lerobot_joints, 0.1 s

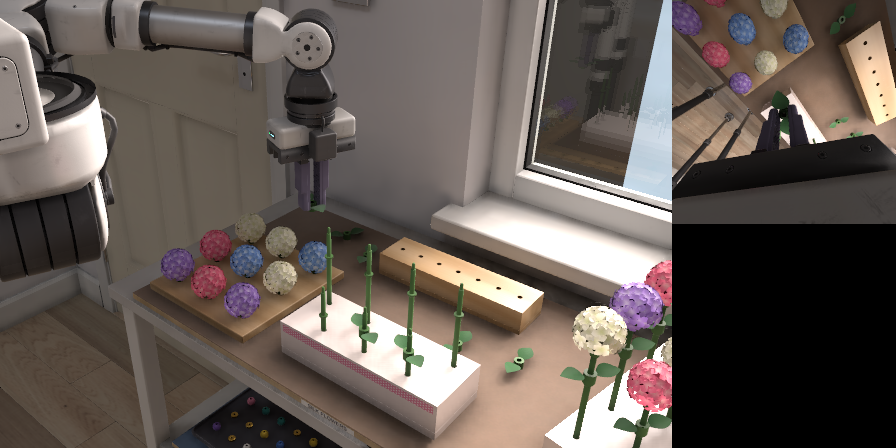R joints -81 104 87 122 77 86 58, 624 129 963, 0 1 -100, 99 -16 0, 13. Torso joints 640. Base. Camera 120 -595 1408, 53 70 -48, 80 -60 0
{"j1.pos": -80.6, "j2.pos": 103.8, "j3.pos": 86.9, "j4.pos": 122.3, "j5.pos": 77.2, "j6.pos": 85.7, "j7.pos": 57.6, "grip.pos": 12, "t1.pos": 639.7, "forward.pos": 0.0, "left.pos": 0.0, "turn_left.pos": 0.0}

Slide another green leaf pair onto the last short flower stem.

{"j1.pos": -78.9, "j2.pos": 104.9, "j3.pos": 84.1, "j4.pos": 128.2, "j5.pos": 74.5, "j6.pos": 85.8, "j7.pos": 53.8, "grip.pos": 8, "t1.pos": 639.6, "forward.pos": 0.0, "left.pos": 0.0, "turn_left.pos": 0.0}
